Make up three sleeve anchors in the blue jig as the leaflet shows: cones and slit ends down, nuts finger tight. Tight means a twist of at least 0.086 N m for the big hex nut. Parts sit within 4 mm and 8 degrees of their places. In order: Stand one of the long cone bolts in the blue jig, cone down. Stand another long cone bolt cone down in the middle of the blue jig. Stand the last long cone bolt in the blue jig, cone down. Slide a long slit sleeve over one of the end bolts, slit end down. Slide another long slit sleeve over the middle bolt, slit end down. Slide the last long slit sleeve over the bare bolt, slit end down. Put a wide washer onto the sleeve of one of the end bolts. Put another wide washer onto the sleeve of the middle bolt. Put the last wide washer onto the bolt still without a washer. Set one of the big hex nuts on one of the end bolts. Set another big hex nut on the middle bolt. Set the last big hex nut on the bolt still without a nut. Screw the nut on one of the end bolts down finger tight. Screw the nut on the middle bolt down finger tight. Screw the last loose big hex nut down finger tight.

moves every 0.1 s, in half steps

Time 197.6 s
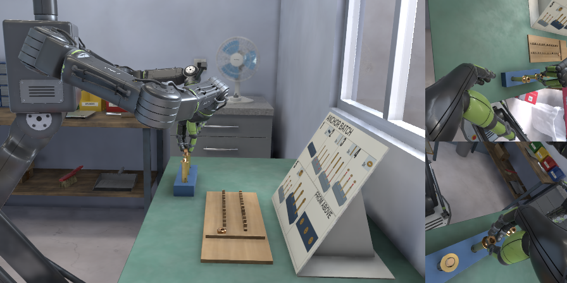C513 R486581567499600503440497580010t514534624i525560626m506558625r490543556l478542551e473537481 L481565628453536419426434514096t515512623i521394624m504394625r487393622l472396602e408539676

R498502494498574500500
R498502494498590500500
R496502494500594500500e470506447
R494502496500592500500e465536465
R494504496498590502500t506519494e468550485
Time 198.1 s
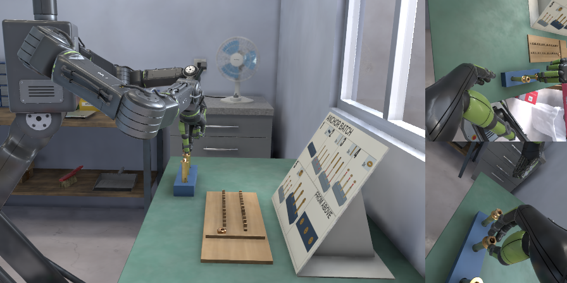C513 R485581566501600502518497598010t513534624i525560625m506558625r490543556l478542551e466539468 L481565627453536419426434514096t515512623i521394624m504394625r487393622l472396602e408539676

R496504496498590502500
R496504498498592500500
R496504498498594500500
R496504498498590500500
R496504498498560498500
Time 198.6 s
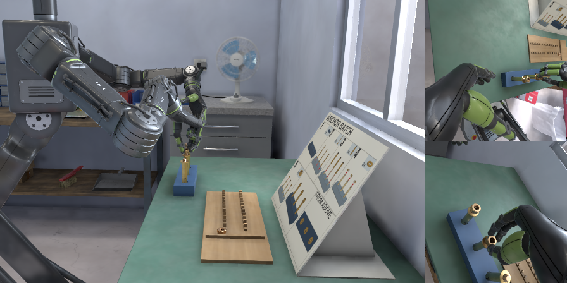C513 R485580566503600502584496555010t514534624i525560625m506558625r490543556l478542551e463551475 L481565627453536419426434514096t515512623i521394624m504394625r487393622l472396602e409539676

R496504498498526498500
R498504496498506500500t507519493
hold
hold
Rt505516495i497488496m499497499
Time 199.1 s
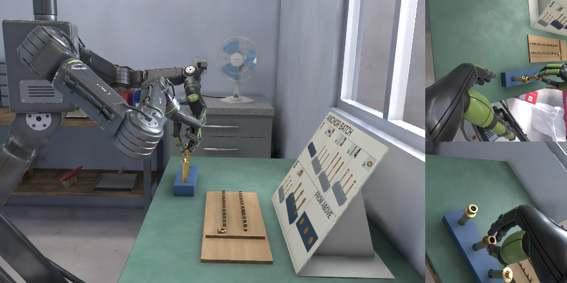C513 R485580566503600502587496550010t515534624i525561626m506558625r490543556l478542551e463553478 L481565627453536419426434514096t515512623i521394624m504394625r487393622l472396602e409539676

Rt502506499i499495499m500499500
Rt500499500i500501500m500501500
Rt500497500i500503500m501503500
Rt500495500i500504500m500505500
Rt500491500i500508499m500510500r500499502l501498502
Rt501494500i499506499r500498506l501498505
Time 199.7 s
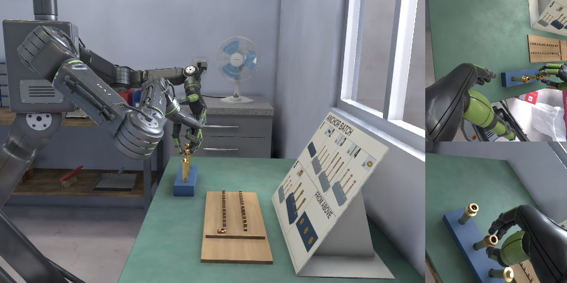C513 R485581566503600501587497550022t514527624i525566626m506564625r490542556l478541551e462553478 L481565627453536419426434514096t515512623i521394624m504394625r487393622l472396602e409539676

Rr500499505l500498505
Rr500499503
Rr500500502l500500502
R500496498r500500502
R500482498r500500502l501500502
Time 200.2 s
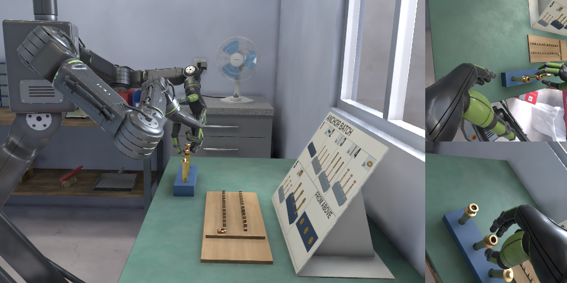C513 R485581566503600501587497550030t515524624i524570625m506569625r490541563l478539557e462553478 L481565627453536419426434514096t515512623i521394624m504394625r487393622l472396602e408539676

R500464498r500500502
R500454494500500498500r500500502l500500502
R502454484502502494500r500500502
R509472454504506484500l500500501
R516496421505508474500r500499501
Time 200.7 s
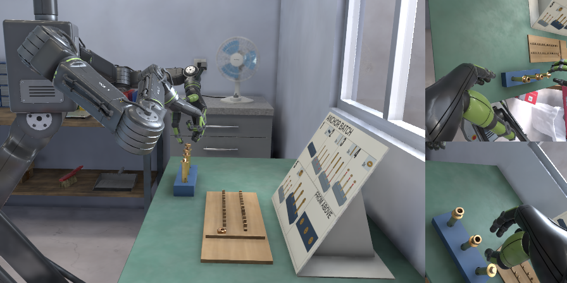C513 R487572559512599503587488547030t515524624i524570625m506569625r490541566l478539559e463549474 L481565628453536419426434514096t515512623i521394624m504394625r487393622l472396602e408539676

R521510401509510468500
R523514395509510466500
R521514395509512466500e421460390
R521514395509512468500
R523518397505510476500
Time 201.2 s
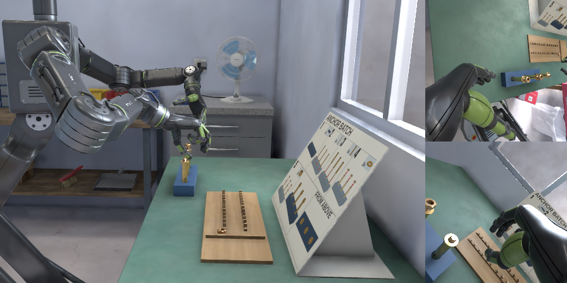C513 R495575532541591508584459536030t515524624i524570625m506569625r490540566l479539560e443541445 L481565627453536419426434514096t515512623i521394624m504394625r487393622l472396602e409539676

R525522397504510484500
R527524399504512496500
R527526399502512508500
R529528403499512520500
R531532403497512530500
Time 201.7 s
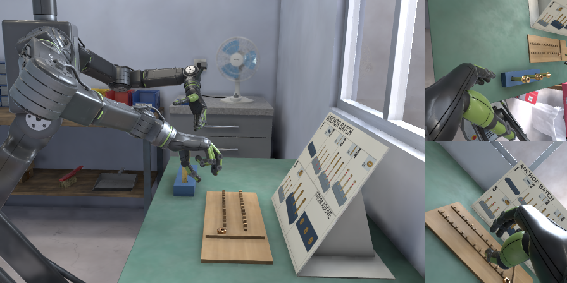C513 R503583505536593505589464527030t515524624i524570625m506569625r490540566l479539560e430523431 L481565627453536419426434514096t515512623i521394624m504394625r487393622l472396602e409539676

R531530405497512534500
R531530407497512534500
R529530411497510532500
R527528415499510530500
R522522433499508524500
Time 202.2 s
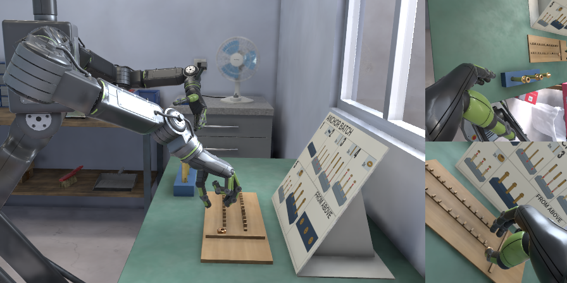C513 R510592480507600501598493519030t515524624i524570625m506569625r490540566l479539560e429516430 L481565627453536419426434514096t515512623i521394624m504394625r487393622l472396602e409539676

R515514454499506518500
R505508476498504510500
hold
R498498500
hold
R498500500
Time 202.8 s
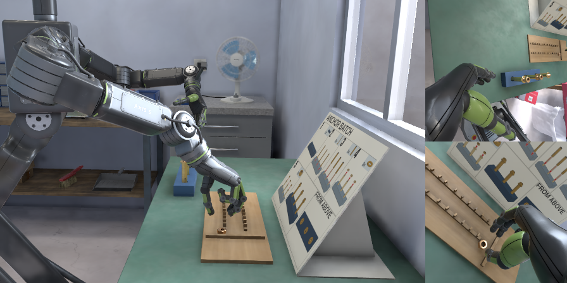C513 R511594476500600500599500517030t515524624i524570625m506569625r490540566l479539560e430517430 L481565627453536419426434514096t515512623i521394624m504394625r487393622l472396602e409539676

R500514500
R500528500
R500534502
R500532500
R498526500
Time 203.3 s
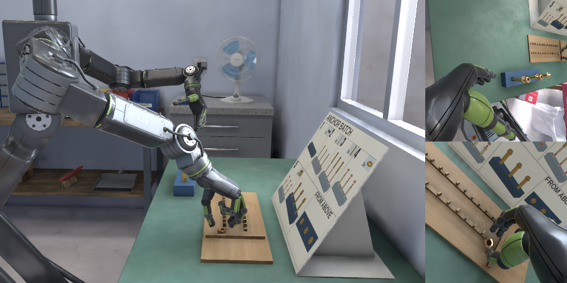C513 R512602476500600500599500517030t515524624i524570625m506569625r490540566l479539560e431521431 L481565627453536419426434514096t515512623i521394624m504394625r487393622l472396602e409539676

R496518500
R496514500
R498512500
R498508502
hold
Rt500503499i499500500
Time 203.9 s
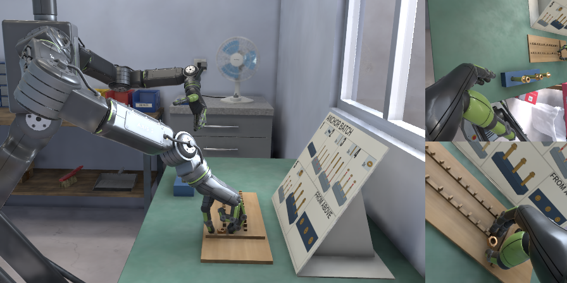C513 R512605476500600500599500517030t515524624i524570625m506569625r490540566l479539560e432523432 L481565627453536419426434514096t515512623i521394624m504394625r487393622l472396602e409539676

Rt501507499i499498500m500498500r500501498l500500498
Rt501512498i499496500m500495499r500500497l501500497
R498502498t501511498i499495500m500495499r500500497
R496504498t499494502i500501501m500503501r500500502l500500502
Rt499489502r500500502l500500502
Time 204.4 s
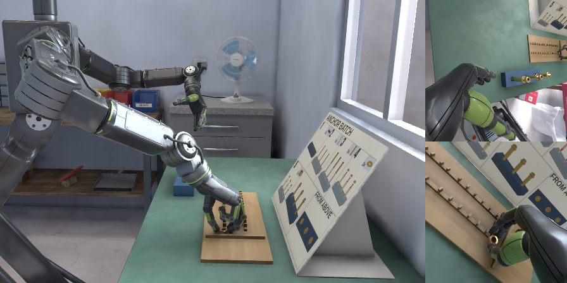C513 R512605476501600500599499517019t516533623i523567625m506566625r490540564l479539557e432523432 L481565627453536419426434514096t515512623i521394624m504394625r487393622l472396602e409539676

Rt499489501i501503500m500504501r500500502
R496506498i501503500l500500501
hold
R498498500500500500500t500496501
hold
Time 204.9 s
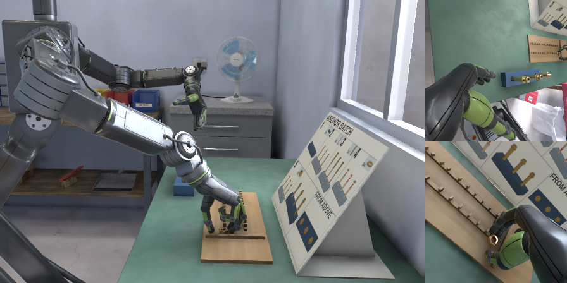C513 R512605476501600500599499517032t515522624i524570625m506569625r490540566l479539560e432523432 L481565627453536419426434514096t515512623i521394624m504394625r487393622l472396602e409539676

hold
Rt500500501i500499500
hold
Rt500506500i500495500m500495500
Rt500508499
Rt500509499i500495500m500495500
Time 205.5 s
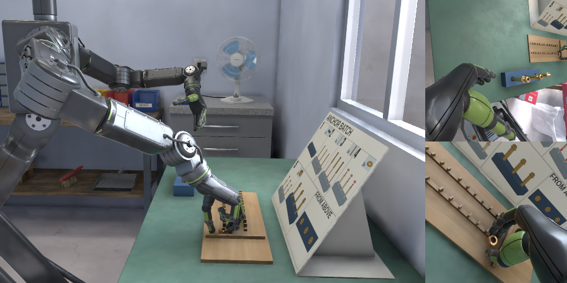C513 R512605476501600500599499517024t515527625i524566625m506565625r490540566l479539560e432523432 L481565627453536419426434514096t515512623i521394624m504394625r487393622l472396602e409539676

Rt500507499i499500500m500495500
Rt500505500m500495500
R498500500t500504500m500495500
Rt500502499i500498499m500499499
Rt501507498i500496499m500497498r500500499l500500499
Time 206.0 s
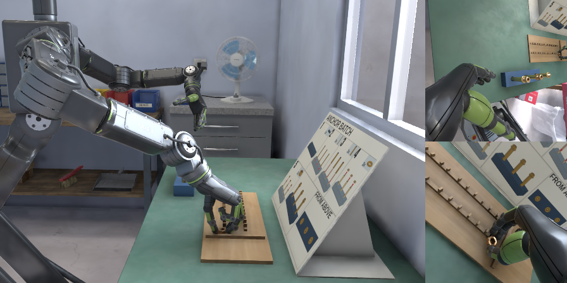C513 R512605476501600500599499517017t515531624i523565625m506562625r490540566l478539560e432523432 L481565627453536419426434514096t515512623i521394624m504394625r487393622l472396602e409539676

Rt501511496i500494499m500495497r500500497l501500497
Rt501512497i500494499m500494498
Ri499494498r500500497l501501497
Ri499494498m499495498r500500497l501501497
Rt502509497i499493498r500500497
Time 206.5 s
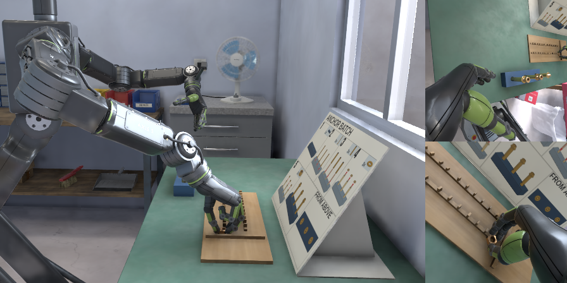C513 R512605476501600500599499517012t514535624i523564625m506560624r490540561l479540555e432523432 L481565627453536419426434514096t515512623i521394624m504394625r487393622l472396602e409539676

Rr500500497l500500498
Rr500500497l500500498
Rt502507498i499494499m500497499l500500498
Rt502508498m500496499r499501498l500501498
Rt502509497i499493498
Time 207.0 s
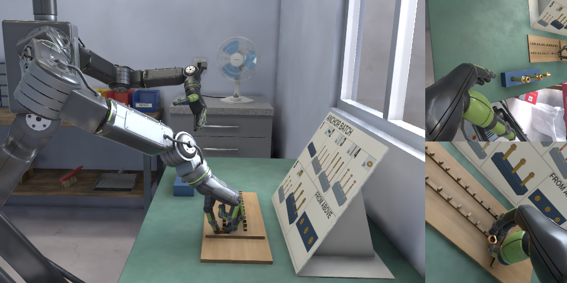C513 R512605476501600500599499517012t514535624i524564625m506559624r490541557l479540552e432523432 L481565627453536419426434514096t515512623i521394624m504394625r487393622l472396602e409539676

Rr500501499l500501499
R498494502r500502499l500501499
R498488502
R498482500
R498478500t502505499i499495499m501499500
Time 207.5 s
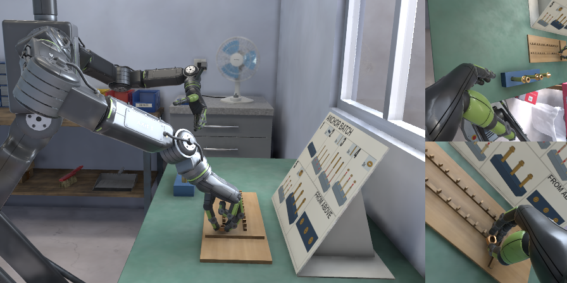C513 R512603476501600500599499517011t515535623i524563625m506559624r490542556l478542551e431522432 L481565627453536419426434514096t515512623i521394624m504394625r487393622l472396602e409539676

R500468500
R500460500
R500458500t501506498
R498464502
R498480500
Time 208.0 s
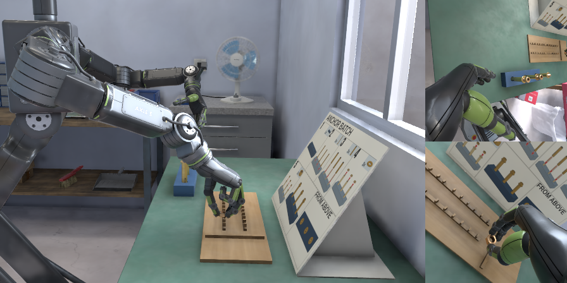C513 R512595476501600500599499517012t515534624i524563625m507559625r490542556l478542551e430518430 L481565627453536419426434514096t515512623i521394624m504394625r487393622l472396602e409539676

hold
hold
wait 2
R498496502
R498496504
hold
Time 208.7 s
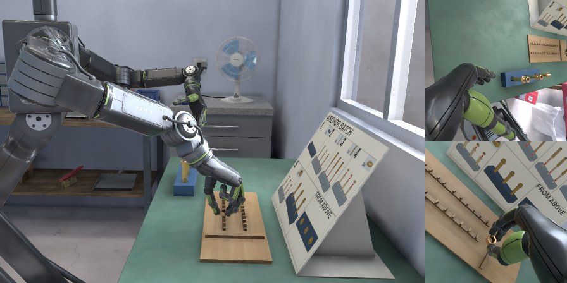C513 R512594476501600500599499517012t515534623i524563625m507559625r490542556l478542551e430517430 L481565627453536419426434514096t515512623i521394624m504394625r487393622l472396602e409539676

R498498502
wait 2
R494496506500496496500
R490492516498488492500
R485486528496480488500
R481484537494476486500
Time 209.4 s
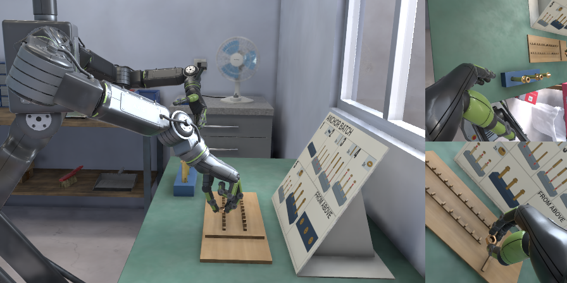C513 R511593480506600499597494525012t515534623i524563625m507559625r490542556l478542551e429517430 L481565627453536419426434514096t515512623i521394624m504394625r487393622l472396602e409539676

R479482541493472482500
R479480543493470482500
R479480545493470482500
R479482543493470482500
R479482541493470480500
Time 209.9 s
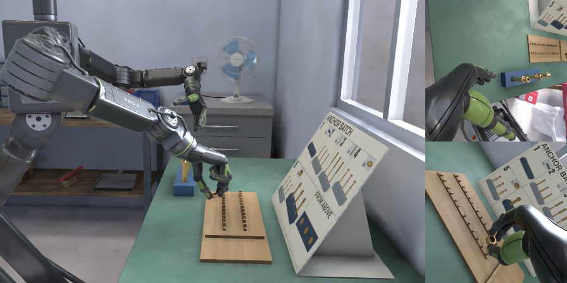C513 R507588491524597496584482551012t515534623i524563625m507559625r490542556l478542551e428514429 L481565627453536419426434514096t515512623i521394624m504394625r487393622l472396602e409539676

R479482541493470480500
R477482543493470482500
R479482545494468484500
R479482545496468486500
R479482547496466488500
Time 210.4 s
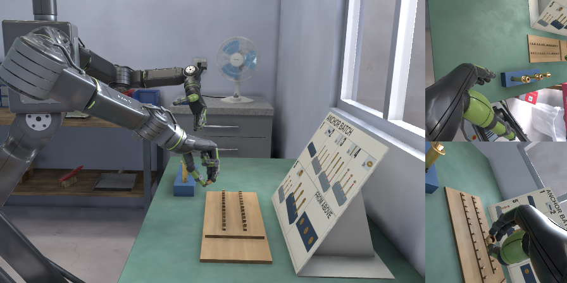C513 R502584502540592499562473573012t515534623i524563625m507559625r490542556l478542551e427514429 L481565627453536419426434514096t515512623i521394624m504394625r487393622l472396602e409539676

R479482549494466490500
R481480549494466494500
R481482549494466498500
R483482549494466500500
R483482547492466504500
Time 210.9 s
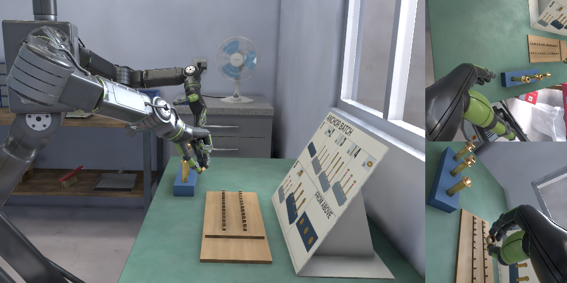C513 R497580516542590507535477591012t515534623i524563625m507559625r490542556l478542551e430517430 L481565627453536419426434514096t515512623i521394624m504394625r487393622l472396602e409539676

R483482549492466508500
R483484549492466512500
R483488549492468516500
R485488546491470518500
R485486546491470518500
